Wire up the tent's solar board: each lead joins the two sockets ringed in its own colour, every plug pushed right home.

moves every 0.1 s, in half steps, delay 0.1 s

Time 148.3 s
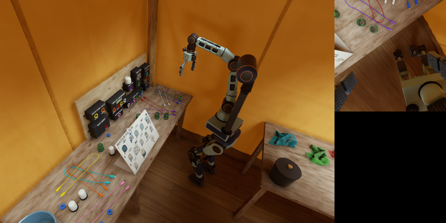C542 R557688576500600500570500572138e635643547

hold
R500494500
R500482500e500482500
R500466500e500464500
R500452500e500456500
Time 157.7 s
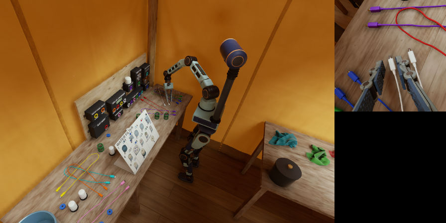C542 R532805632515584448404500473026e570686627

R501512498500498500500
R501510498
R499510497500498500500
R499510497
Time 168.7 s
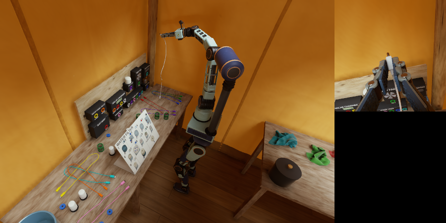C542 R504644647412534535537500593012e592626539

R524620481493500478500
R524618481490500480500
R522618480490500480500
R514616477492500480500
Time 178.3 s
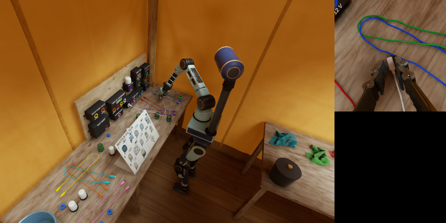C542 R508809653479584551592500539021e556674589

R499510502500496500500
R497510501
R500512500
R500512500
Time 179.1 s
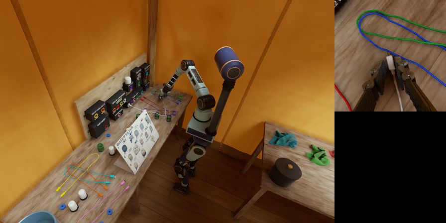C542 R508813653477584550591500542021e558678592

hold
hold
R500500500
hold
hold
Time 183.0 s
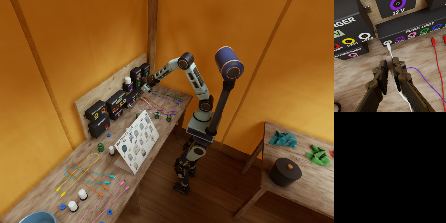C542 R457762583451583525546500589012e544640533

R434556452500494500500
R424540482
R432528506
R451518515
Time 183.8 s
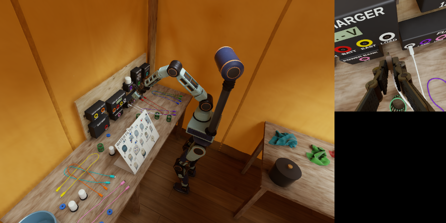C542 R438775577450583523542500591012e527655530

R493500508
R484498516501498498500e486514491
R480498516e484518490
R480498514e487516495
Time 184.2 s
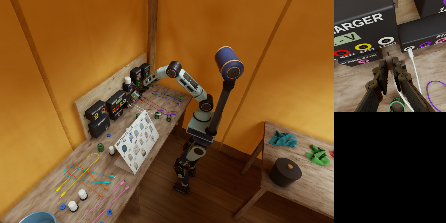C542 R436775579450584523542500591012e526656530

R483500513e488514498
R482498511e490512499
R485500506e491512497
R487500506e492510497
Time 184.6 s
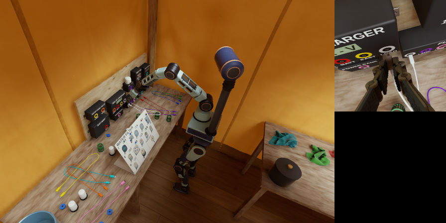C542 R432775581450584523542500591012e523660529

R487498506e492510499
R490500505e492510499
R485500506e494510500
R482498509e493510502
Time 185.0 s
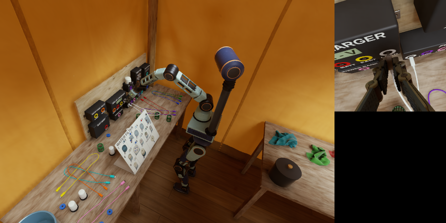C542 R430775582451584523542500591012e521662528

R480496510e493510502
R480496510e494510504
R480496510e496506505
Re498504506
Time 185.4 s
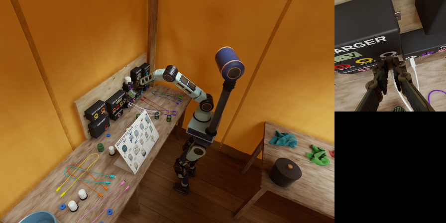C542 R429775583452585522542500591012e520664528

hold
hold
hold
R492498504
R500498500501500504523
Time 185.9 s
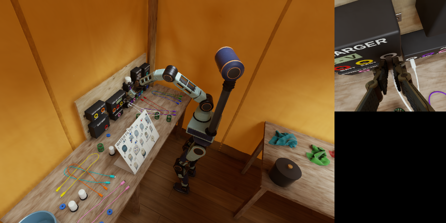C542 R428775583451584523542500591012e520664528

hold
hold
hold
R503498499
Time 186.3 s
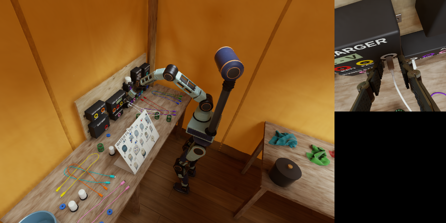C542 R428775583450584523542500591035e521663529

R513482494
R528464486
R558468473
R585484462
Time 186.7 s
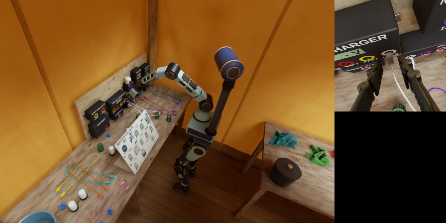C542 R433770581449583523541500591035e524659528

R598496455
R593502458
R578504464
R561504470
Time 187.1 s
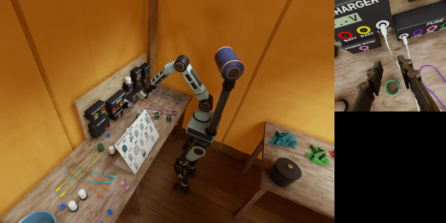C542 R453769572449583523542500591035e538645532

R536504483
hold
hold
hold
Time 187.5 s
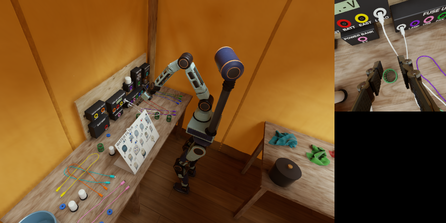C542 R459770569450583523542500591035e544641536

B499500500
B490500500
B475499500
B463499501
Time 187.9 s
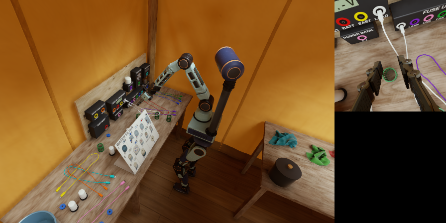C542 R461770568450584523542500591035e545641535

B461499501
B470499501
B486500500
hold
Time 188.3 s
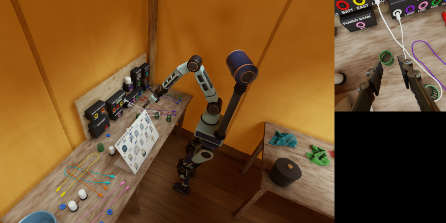C542 R475769561450583523541500591035e559641529

hold
hold
hold
hold
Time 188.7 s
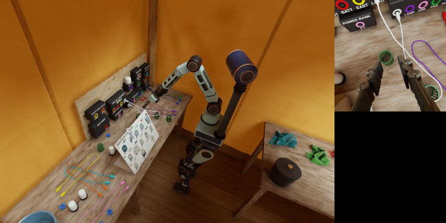C542 R474770562450583523541500591035e559641528

hold
R491480476497488503500
R483460450492474506500
R482452437489462507500
R479454427487454508500
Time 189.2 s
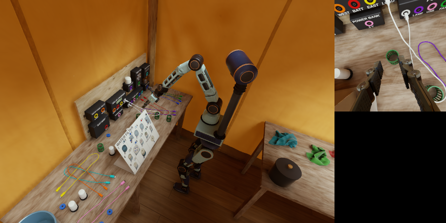C542 R473766557446583516533503594035e563639531

R472454421482446509500e540504567
R471454414478436507500e521516562
R471458407475430504500e500528561
R474464411474430502500e477540554
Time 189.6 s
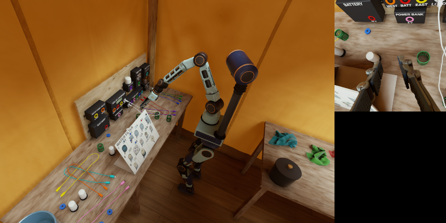C542 R468756539443580483493516599035e571640544

R474468411473430499500e453552543
R474468409474432495500
R473470406477432492500
R471468399478432490500
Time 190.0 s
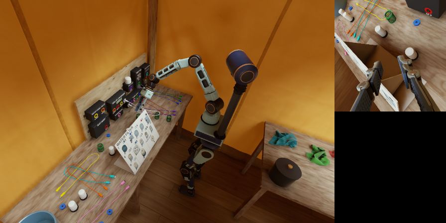C542 R462748520463574444447533578035e562650552

R472472397481438489500
R474478398485450488500
R478494412491466490500
R486518442495484496500
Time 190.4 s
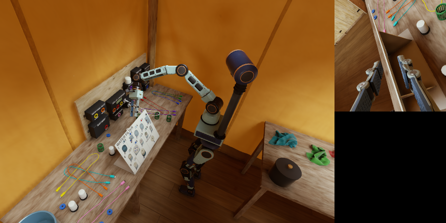C542 R456742498500567425422547542035e541670548

R492528474
R498514493
R499502497
hold
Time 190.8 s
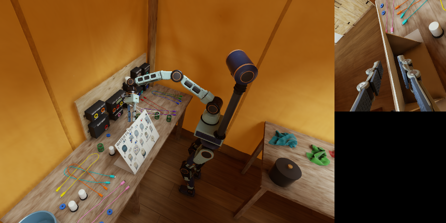C542 R455746490507565424420549535035e534677544

hold
hold
R501514485
R502526469
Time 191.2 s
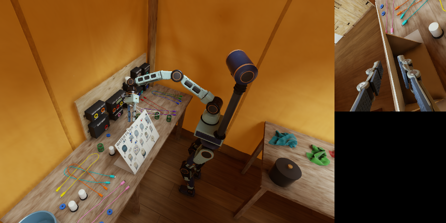C542 R454746490506565424420549535035e535677544

R505534461
R503532461
R504530465
R502524471
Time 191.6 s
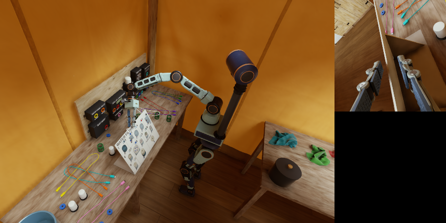C542 R455753481507565424420549535035e533678542

R501514484
hold
hold
R501500503500500500465
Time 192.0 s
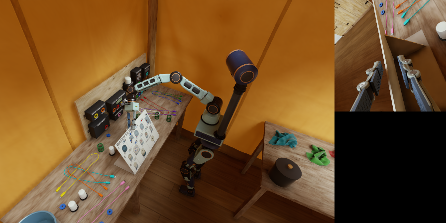C542 R455755478506565424420549535035e532678541

hold
R500500500
hold
hold
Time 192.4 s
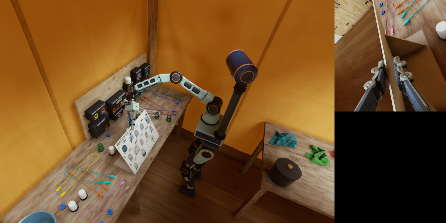C542 R456755478507565424420549535010e533678541

hold
hold
hold
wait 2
R505484498
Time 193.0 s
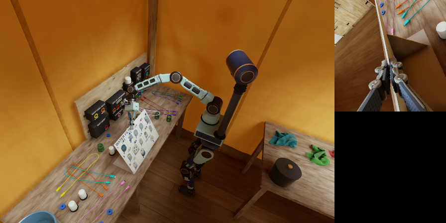C542 R456755478506565424420549535002e532678541

R512466496
R527442496
R542434502
R561452525
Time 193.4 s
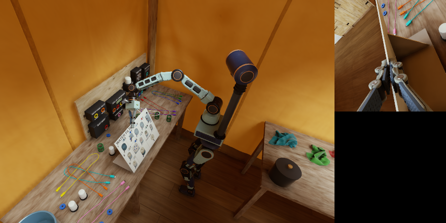C542 R458749478506565424420549536002e536672541

R576478550
R582494562499500497500
R584498563
R585500561
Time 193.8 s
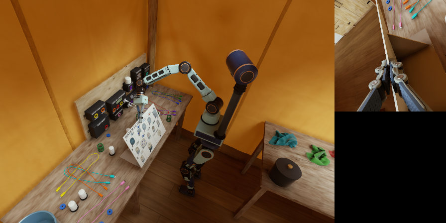C542 R473743487505565424420548536002e549659548

R581504560499500497500
R566516553
R548530540
R519542525
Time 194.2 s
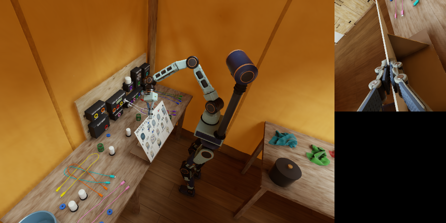C542 R490744499504565424421548537002e561652555

R497542514
R492526506
hold
R500498500
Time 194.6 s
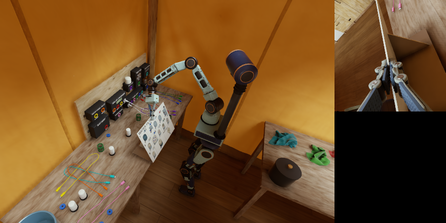C542 R492752503505564424421549536002e559656558

hold
hold
hold
R500500500
R500504500
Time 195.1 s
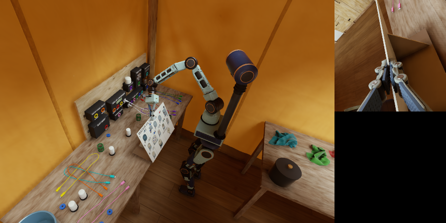C542 R492752503505565424421549537002e559656558

R500508500
R502510501
R502510501
R500508500
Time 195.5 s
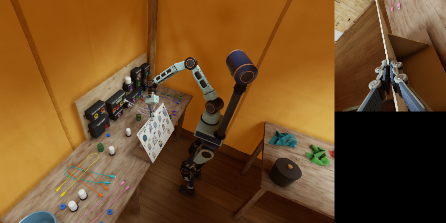C542 R492754503505565424421549536002e559657558

R500508500501500498500
R500498500
hold
hold
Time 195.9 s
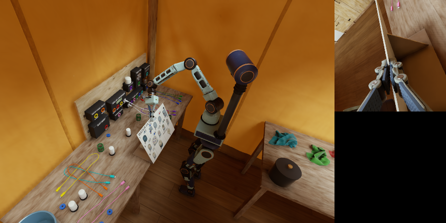C542 R491755503505564424421550536002e558657559

hold
hold
hold
R500500500500500500529
hold
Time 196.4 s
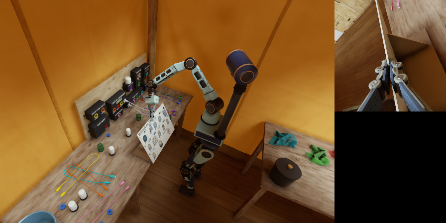C542 R491755503505565424421549536002e558657558

hold
hold
hold
hold
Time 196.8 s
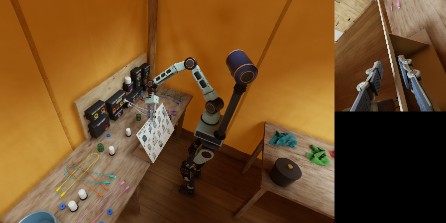C542 R492755503505565424421549536035e558657558

R499492508
R499478527
R498460542
R498442550
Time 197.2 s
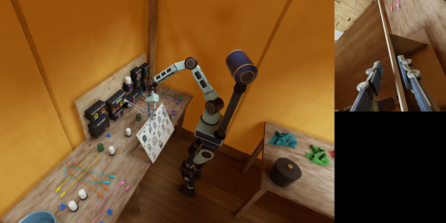C542 R491751507505565424421549537035e559656559

R498428544
R499416527
R499428508
R499462502
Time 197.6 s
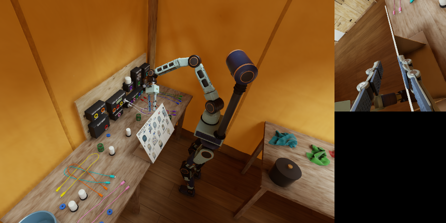C542 R491735515505565424421549537035e565651557

hold
hold
hold
hold
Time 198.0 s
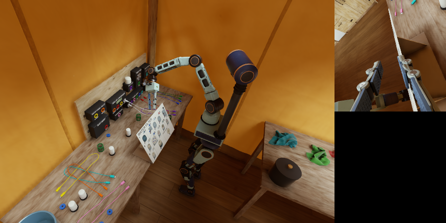C542 R491733515505565424421549536035e566650556

B500503500
B500506500
R499500497 B500510500
B500512500
B500515500
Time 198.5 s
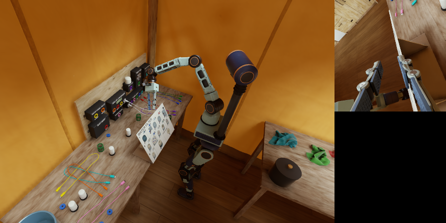C542 R490733512505565424421549536035e565650554

B500519501
B500522501
B500524500
B500527500
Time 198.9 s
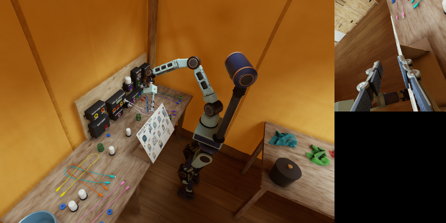C542 R487733505505565424421549536035e561650547

B500529500
B501531501
B501533501
B500535500
